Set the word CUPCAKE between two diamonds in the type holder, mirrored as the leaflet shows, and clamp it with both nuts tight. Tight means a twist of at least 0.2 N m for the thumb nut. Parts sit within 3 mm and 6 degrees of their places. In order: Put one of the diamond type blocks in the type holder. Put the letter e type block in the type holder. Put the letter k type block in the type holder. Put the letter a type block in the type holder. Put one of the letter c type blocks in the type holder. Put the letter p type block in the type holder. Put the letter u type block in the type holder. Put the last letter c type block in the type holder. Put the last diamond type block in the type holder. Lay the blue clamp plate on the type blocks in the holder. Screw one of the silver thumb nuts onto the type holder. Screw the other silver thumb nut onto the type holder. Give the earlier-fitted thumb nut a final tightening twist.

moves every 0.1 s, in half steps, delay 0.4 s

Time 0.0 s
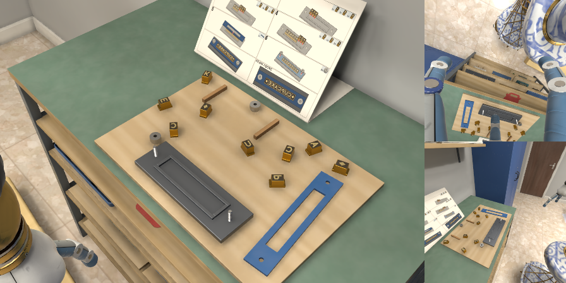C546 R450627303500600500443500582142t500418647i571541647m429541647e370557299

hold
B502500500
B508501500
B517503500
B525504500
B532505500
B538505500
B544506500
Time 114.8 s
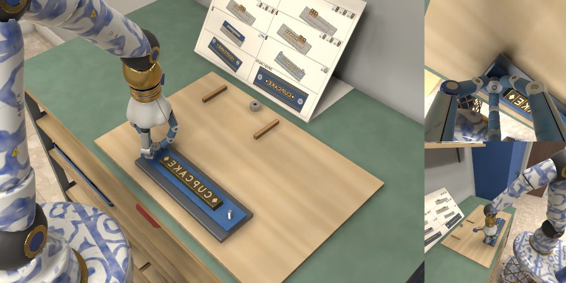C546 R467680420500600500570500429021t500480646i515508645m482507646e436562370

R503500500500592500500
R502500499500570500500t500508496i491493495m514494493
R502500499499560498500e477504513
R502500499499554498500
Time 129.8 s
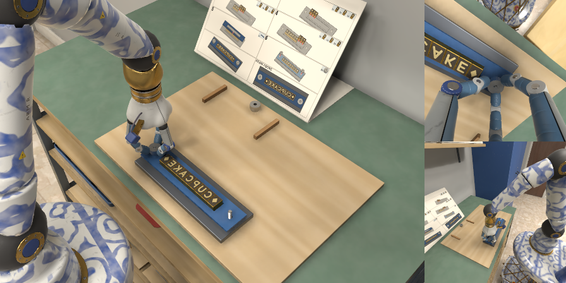C546 R467681420500600500436500577021t500482645i517508646m484510646e440562369

R502498499499614498500
R503498500500616500500
R503500500500616500500
R503498500500616500500
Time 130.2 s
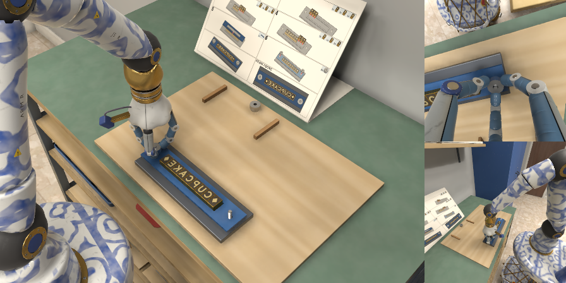C546 R467681420499600500515500599021t500481645i518508646m485510646e437562370

R502498499500614500500
R502500499500616500500
R502500499499616498500i487497494
R503498500499616498500
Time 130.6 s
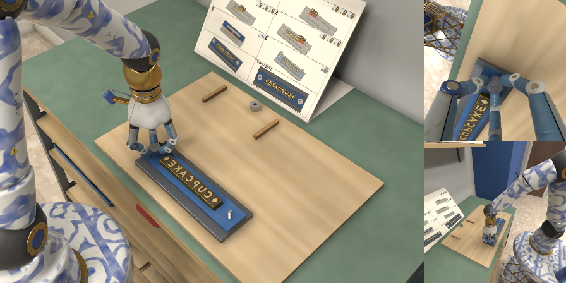C546 R467681421500600500584500555021t500481646i517507646m484509646e434562372

R503498500500616500500
R503500500500614500500e477504513
R503500500500616500500
R503498500499616498500i489495494
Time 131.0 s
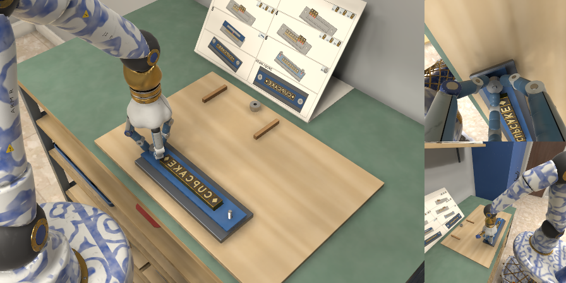C546 R467681421500600500597500474021t500480646i516508646m484508646e431562373

R502498499499616498500
R502498499499614498500m515494493
R503500500500616500500
R504500499500608500500e470510520
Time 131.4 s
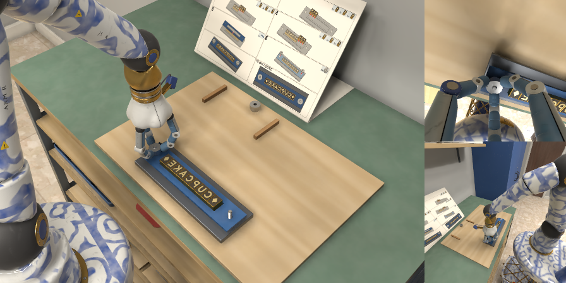C546 R467681421500600500545500411021t500481646i515509646m482508646e427563376

R504498499499570498500
R503498500499526498500i490493494
hold
hold
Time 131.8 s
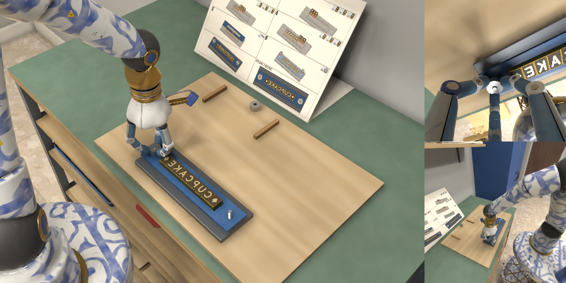C546 R467681421500600499464499407021t500481645i515509646m483509646e423564379

R502500499500500500500
hold
hold
hold
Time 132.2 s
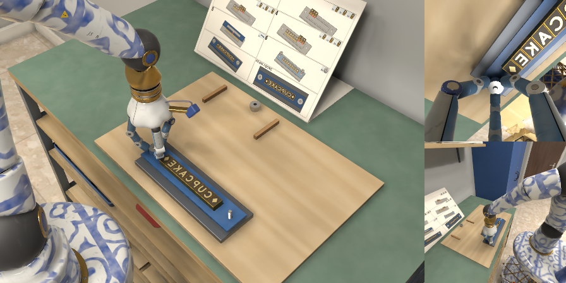C546 R467681421500600499437499422021t500482645i516509646m483510646e420566381

R500500500500500500500
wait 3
R504498499500498500500t500505498i492495496m510495495
R504498499500496500500t500501500i498499499m503498499e494502502
R504498499t500499500i501500500m499500500e488502505
R504492499t500499500i502500500e487502503
R502472499t500498500i502500500m500501500e479496494
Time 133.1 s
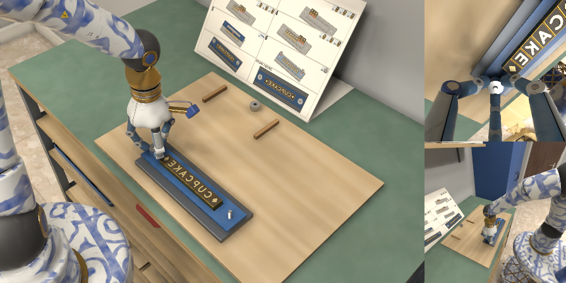C546 R466681421499600499437499423021t500482645i516509646m483510646e420566381

R500456500500498500500t500497500i502501500m500500499e472494485
R504464505502490499500t500498500i502502500m499501499e478500495
R513484510499478498500t500498500i502502500
R529496520499452498500t500498501i502502501
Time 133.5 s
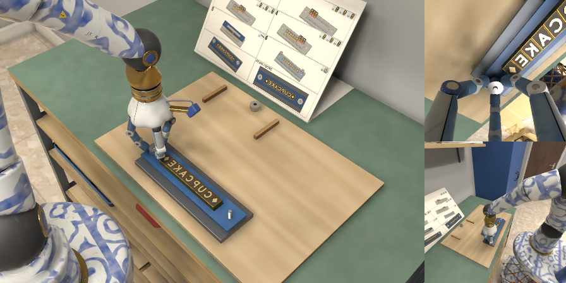C546 R467680421499600500438499422025t500481646i517509646m480511647e418566382

R544500531500426500500t500498501
R553500536500410500500
R556500539500402500500t500499500i501500500
R557500541501400502500
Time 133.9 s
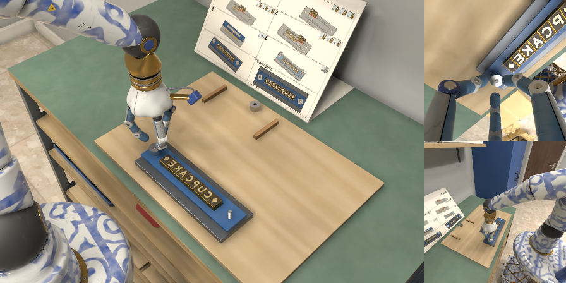C546 R468674421500600500444500417029t500478646i519511646m480512646e414566381

R559500540501398502500
R559500540503400500500
R557500541503400500500
R558500543503398500500
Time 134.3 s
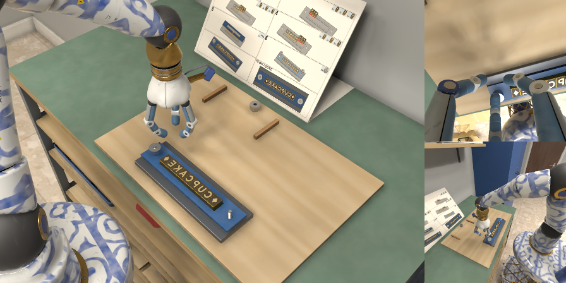C546 R478674429500600499502499400032t500476647i521512647m479512646e423569387

R558500543502398499500
R559500540503400500500
R559500540503400500500
R559502540503400500500
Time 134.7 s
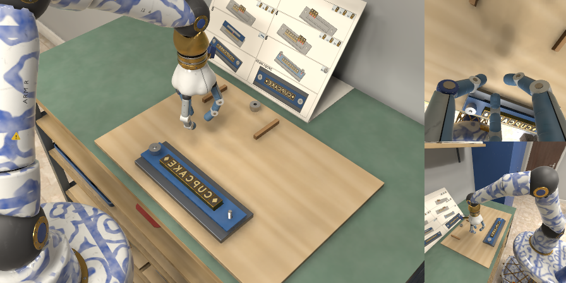C546 R491674437500600499568499427032t500476646i521512647m479512646e435573392

R557502541503400500500
R557500541503400500500
R559500540502400499500
R555506538502404499500
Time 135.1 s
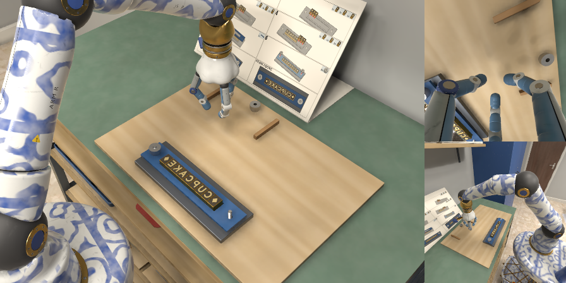C546 R503673446500600499600500492032t500476646i521512647m479512646e448580396

R549516535503414500500
R536530525503438500500
R520540515503464500500
R507528505502486499500
